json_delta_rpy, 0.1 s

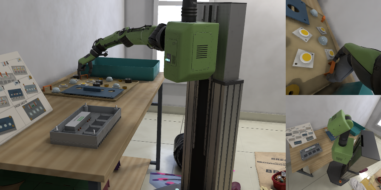R 252 -799 36, 7 -18 -98, 100 3 7, 30, tips 15 16 124, 15 78 126, 6 44 74, -10 40 66. Base. Camera 831 1025 461, -47 -84 -28, -88 48 2

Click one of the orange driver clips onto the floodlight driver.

{"arm": {"grip": 0.14, "thumb": {"thumb_x": 0.0, "thumb_y": 5.0, "thumb_z": -0.9}, "index": {"index_x": 0.9, "index_y": -5.7, "index_z": -0.9}, "middle": {"middle_x": 0.0, "middle_y": -0.1, "middle_z": -1.7}, "ring": {"ring_x": 0.0, "ring_y": -0.6, "ring_z": -1.6}}}
